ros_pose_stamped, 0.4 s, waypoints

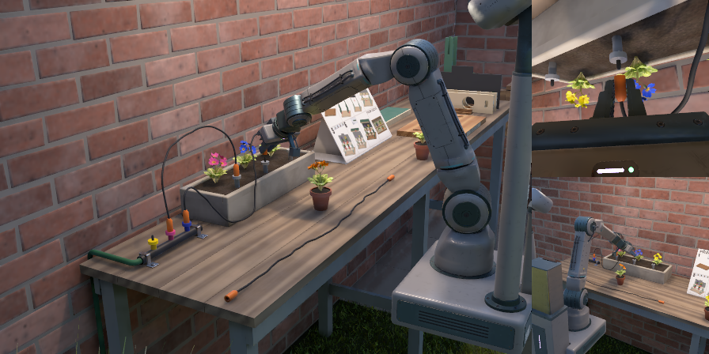R 673 -46 162, 69 -34 -64, 44 90 0, 15. Base. Camera -313 1516 681, 51 -80 -31, -85 -52 -4
pose: {position: {x: 0.6731, y: -0.0457, z: 0.1617}, orientation: {x: 0.207, y: 0.882, z: -0.096, w: 0.413}}
gripper: {position: 0.0147}
base: {forward: 0.0000, left: 0.0000, turn_left: 0.000}

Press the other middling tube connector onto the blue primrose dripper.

pose: {position: {x: 0.6739, y: -0.0466, z: 0.1489}, orientation: {x: 0.207, y: 0.882, z: -0.096, w: 0.413}}
gripper: {position: 0.0000}
